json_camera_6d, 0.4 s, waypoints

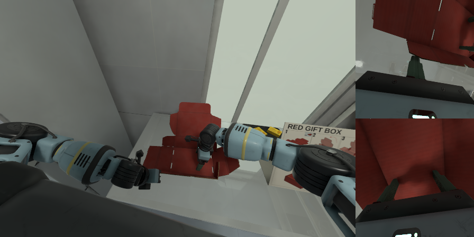R 109 220 636, -13 75 65, 11 -64 76, 90. L -95 275 547, 32 48 81, 95 -16 -28, 0. Base. Head 14 40. Camera 595, 0 -76 -65
{"right": {"position": [0.109, 0.220, 0.636], "rotation": [-0.985, -0.172, -0.007, 0.107, -0.642, 0.759], "gripper": 0.090}, "left": {"position": [-0.095, 0.275, 0.547], "rotation": [0.000, -0.860, 0.511, 0.947, -0.164, -0.276], "gripper": 0.000}, "base": [0.000, 0.000, 0.000], "head": [0.245, 0.705]}

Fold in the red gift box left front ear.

{"right": {"position": [0.110, 0.233, 0.647], "rotation": [-0.984, -0.177, -0.008, 0.110, -0.642, 0.758], "gripper": 0.090}, "left": {"position": [-0.090, 0.243, 0.566], "rotation": [0.003, -0.852, 0.523, 0.947, -0.166, -0.276], "gripper": 0.000}, "base": [0.000, 0.000, 0.000], "head": [0.247, 0.705]}
